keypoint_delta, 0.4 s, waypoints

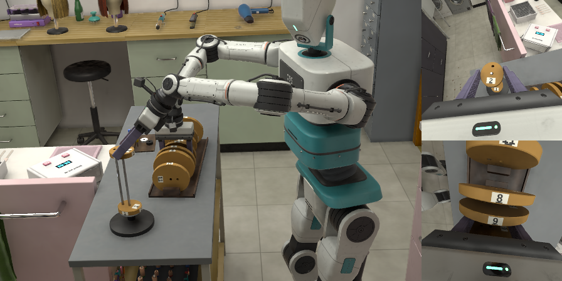R -170 959 1723, 0 100 0, -99 0 10, 79. L -300 730 1434, -68 73 5, 12 4 99, 66. Base. Camera 994, -2 45 89, 100 6 0

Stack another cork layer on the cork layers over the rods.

R499411500487501501513501498 L503610496494492496497500519 B500500500
